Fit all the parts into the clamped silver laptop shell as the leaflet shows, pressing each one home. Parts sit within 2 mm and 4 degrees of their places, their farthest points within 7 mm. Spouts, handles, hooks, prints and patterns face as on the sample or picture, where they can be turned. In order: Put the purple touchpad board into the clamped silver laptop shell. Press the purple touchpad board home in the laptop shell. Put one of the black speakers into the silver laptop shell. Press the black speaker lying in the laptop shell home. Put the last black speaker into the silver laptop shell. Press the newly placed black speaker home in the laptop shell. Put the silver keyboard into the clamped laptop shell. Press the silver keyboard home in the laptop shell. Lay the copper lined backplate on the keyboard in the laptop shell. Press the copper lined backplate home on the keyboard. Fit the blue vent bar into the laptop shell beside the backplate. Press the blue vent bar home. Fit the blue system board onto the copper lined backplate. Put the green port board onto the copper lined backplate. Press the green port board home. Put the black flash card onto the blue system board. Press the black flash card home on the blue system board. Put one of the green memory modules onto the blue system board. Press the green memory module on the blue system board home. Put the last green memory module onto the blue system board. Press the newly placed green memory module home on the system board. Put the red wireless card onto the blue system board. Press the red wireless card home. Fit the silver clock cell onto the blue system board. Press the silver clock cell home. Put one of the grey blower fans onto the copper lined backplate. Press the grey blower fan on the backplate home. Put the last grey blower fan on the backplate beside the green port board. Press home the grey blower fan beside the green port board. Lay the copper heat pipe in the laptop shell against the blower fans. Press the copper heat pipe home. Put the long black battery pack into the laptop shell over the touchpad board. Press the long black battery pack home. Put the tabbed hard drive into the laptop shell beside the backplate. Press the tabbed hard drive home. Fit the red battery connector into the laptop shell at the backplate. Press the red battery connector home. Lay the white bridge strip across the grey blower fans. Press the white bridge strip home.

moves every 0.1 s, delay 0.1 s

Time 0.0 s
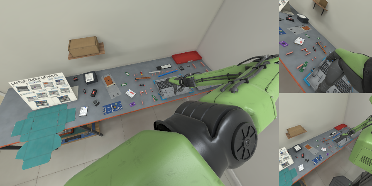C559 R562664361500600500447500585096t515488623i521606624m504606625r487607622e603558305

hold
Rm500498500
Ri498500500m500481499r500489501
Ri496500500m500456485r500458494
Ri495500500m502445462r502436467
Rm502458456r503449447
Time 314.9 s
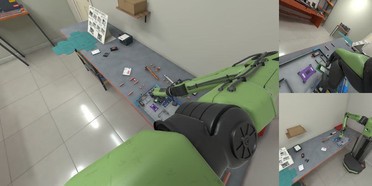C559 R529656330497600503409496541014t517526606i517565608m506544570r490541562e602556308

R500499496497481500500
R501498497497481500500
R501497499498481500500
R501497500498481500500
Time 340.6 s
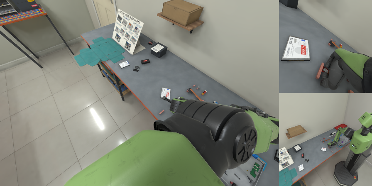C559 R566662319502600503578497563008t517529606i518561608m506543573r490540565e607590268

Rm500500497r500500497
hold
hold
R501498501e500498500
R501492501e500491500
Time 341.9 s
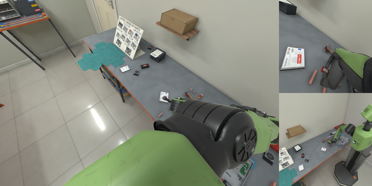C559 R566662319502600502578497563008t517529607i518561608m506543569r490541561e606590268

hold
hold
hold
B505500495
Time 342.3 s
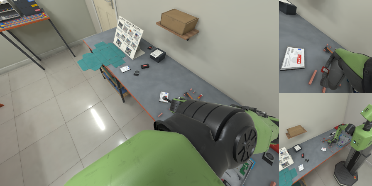C559 R566662319502600502578497563008t517529607i518561608m506543569r490541561e606590268

B516500481
B532499463
B546498446
R499501502 B556497437
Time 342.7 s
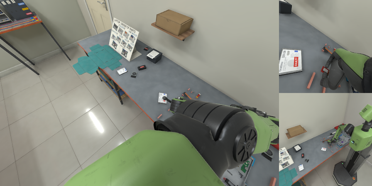C559 R566662320502600503578497563008t517529607i518561608m506543569r490541561e606590269

B559497433
B556497436
B548497444
B536498458
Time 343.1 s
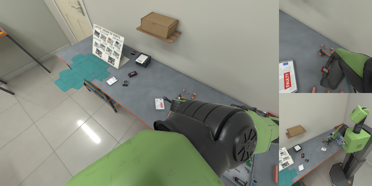C559 R566662319502600502578497563008t517529607i518561608m506543569r490541561e607589268

B519499479
R500499499 B502500492
B486500488
B472500474
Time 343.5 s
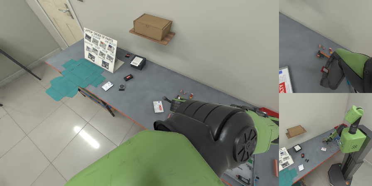C559 R566662319502600502578497563008t517529607i518561608m506543569r490541561e607589267

B460501459
R502499497 B450502446
B441503438
R501499498 B435504434
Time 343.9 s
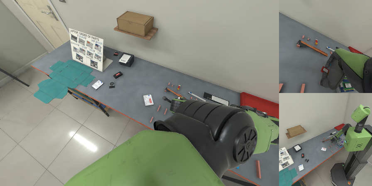C559 R566662319502600502578497563008t517529607i518561608m506543569r490541561e604589272

B433504432
B434504433
B438504438
B444503443
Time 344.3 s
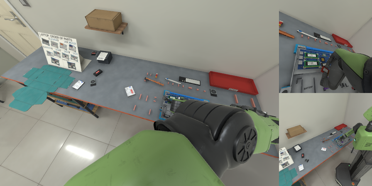C559 R566662319502600503578497563008t517529607i518561608m506543569r490541561e606589269

B453503453
B464502465
R498500502 B477501479
R497500503499500499500 B491501493
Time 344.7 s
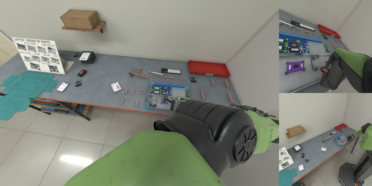C559 R566662320502600503578497563008t517529607i518561608m506543569r490541561e606589270

hold
hold
hold
hold
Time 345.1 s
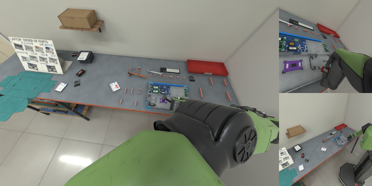C559 R566662319503600502577497563008t517529607i518561608m506543569r490541561e607590267

hold
hold
hold
R501500500500497500500
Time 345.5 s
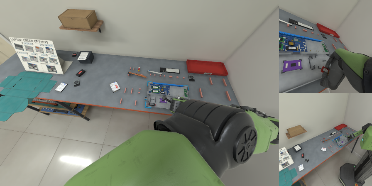C559 R566662319503600502578497563008t517529607i518561608m506543569r490541561e606590268

R502501499500493501500
R502502503500488502500
R501503508500486502500
R500503515500485502500
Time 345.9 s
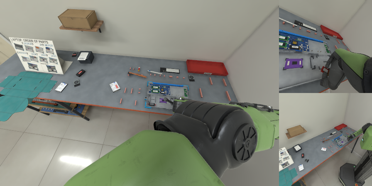C559 R567663321500600502568498573008t517529607i518561608m506543569r490541561e610581274

R498503519500484503500
R497502522500484503500
R495501525500484502500
R494500529501484502500
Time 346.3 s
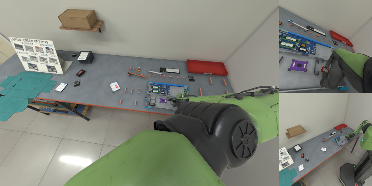C559 R566663328497600502552500585008t517529607i518561608m506543569r490541561e610572284

R493500531501484502500
R492498532500484502500
R491496534501484501500
R490494536501484501500
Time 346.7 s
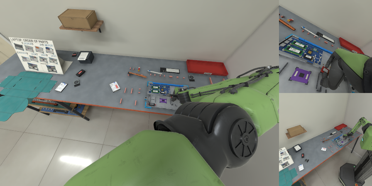C559 R563663341494600501531501595008t517529607i518561608m506543569r490541561e607563298

R489493536501485501500
R490492531501487500500
R492493523501490500500
R496496513
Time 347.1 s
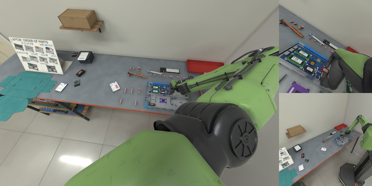C559 R558660355493600501511500599008t517529607i518561608m506543569r490541561e600554311

R499498505500498500500
hold
hold
R500501499
R500505499e502507498
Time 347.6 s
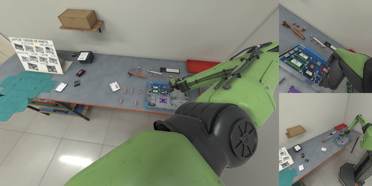C559 R558660356493600501509500600008t517529607i518561608m506543569r490541561e599553312

R500513500e501514498
R499520500e500521500
R499522501e500522500
R499517500e500518500
